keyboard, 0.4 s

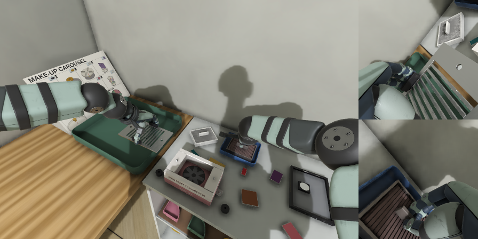R 273 553 482, 4 100 6, 52 -7 85, 1, tips 13 32 104, 20 46 106, 6 46 105, -8 36 47. L -118 438 442, -1 100 0, -50 0 -86, 81, tips 12 19 99, 18 -94 101, 4 -94 103, -10 -94 100. Base. Camera 592, 0 65 76, 100 0 0

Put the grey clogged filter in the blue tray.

R> r1 s1 z4 thumb -1 -7 2 index 1 5 1 middle 1 5 1 L> ring 1 1 0
